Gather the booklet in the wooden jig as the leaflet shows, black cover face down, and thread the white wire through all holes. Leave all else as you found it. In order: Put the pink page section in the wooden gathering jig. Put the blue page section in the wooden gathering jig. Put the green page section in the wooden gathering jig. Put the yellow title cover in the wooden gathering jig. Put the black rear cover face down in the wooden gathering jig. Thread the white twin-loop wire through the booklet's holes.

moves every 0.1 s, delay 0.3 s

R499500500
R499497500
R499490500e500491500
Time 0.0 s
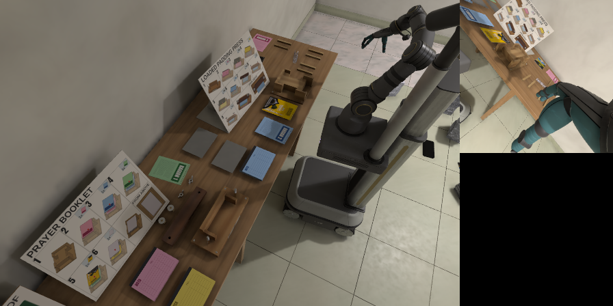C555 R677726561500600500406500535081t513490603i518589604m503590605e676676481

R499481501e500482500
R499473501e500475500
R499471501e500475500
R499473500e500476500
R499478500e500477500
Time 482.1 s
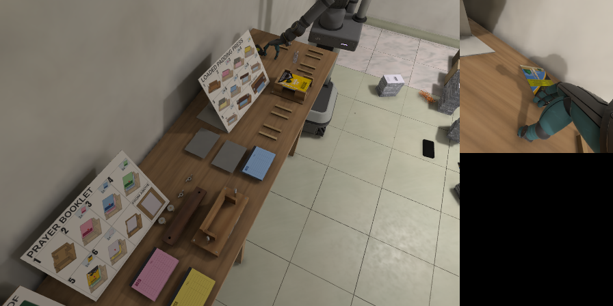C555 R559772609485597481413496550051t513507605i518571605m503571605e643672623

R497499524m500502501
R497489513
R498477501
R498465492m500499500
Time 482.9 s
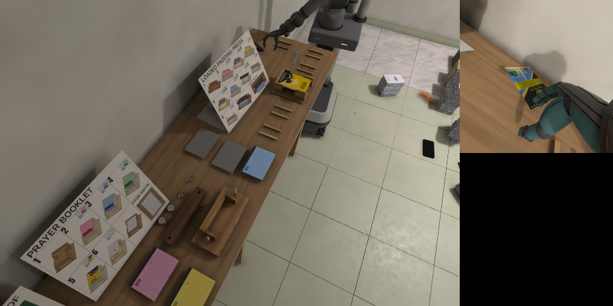C555 R558765620485597481413496550052t512508605i518571605m503572606e644666630

hold
hold
hold
R480502496500504500500
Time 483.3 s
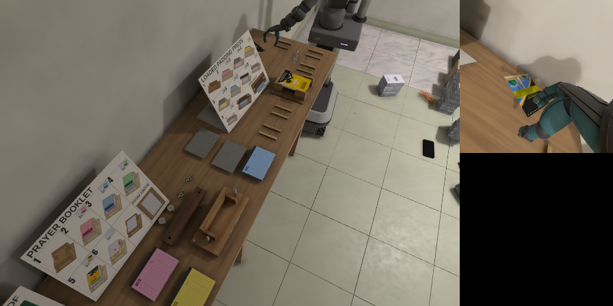C555 R557757619485597481414496550051t512508605i518571605m503571606e644662637

R459504492500508500500
R445506489500511500500
R444507489500511500500
R445506490500511500500
R445506490500511500500
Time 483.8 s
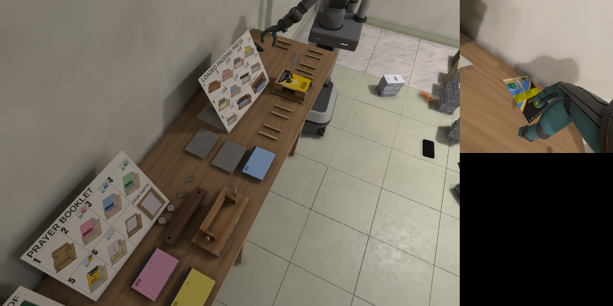C555 R551758617484597482416496554051t512508605i518571605m503571606e639664634

R444505490500511500500
R446508489499510501500
R456517491499508501500
R469527494499506501500
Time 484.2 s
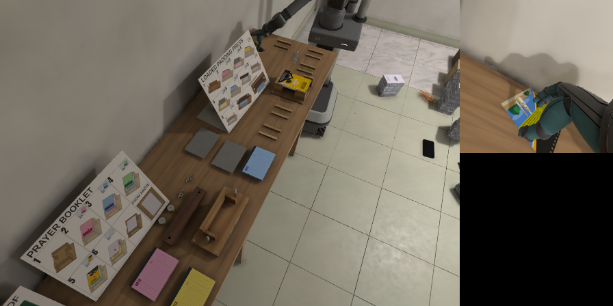C555 R530760613482597485425497566051t512508605i518571605m503571606e623676628

R484527497
R496521500
R506511504500499501500
R513504508500498501500
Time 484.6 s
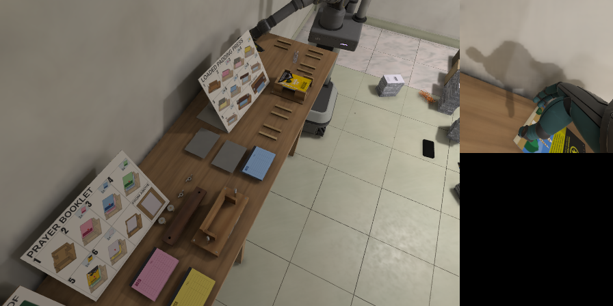C555 R515765610481597486432497573051t512508605i518571605m503571606e609693627

R519502512500496500500
R524501515500494500500
R526501517500492499500
R527501519500492499500
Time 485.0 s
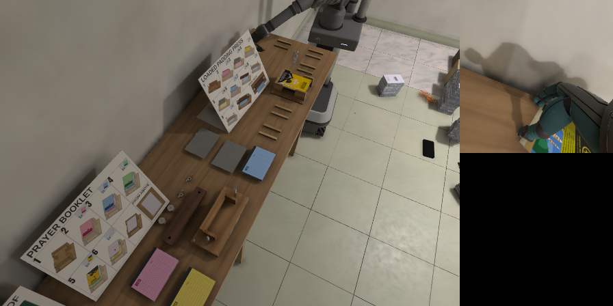C555 R513772611480597486433497574051t512508605i518571605m504571605e609694626

R527501520500492499500t500499500
R527501520500492500500
R526501521500492500500
R525501522500492499500
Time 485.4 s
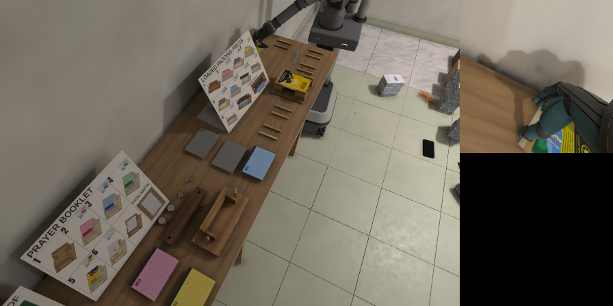C555 R523772617481597484426497567051t513508605i518571605m504571605e616685626

R524501522501492499500
R523501523501492499500m499500500
R523501523500492499500
R523501524500492499500
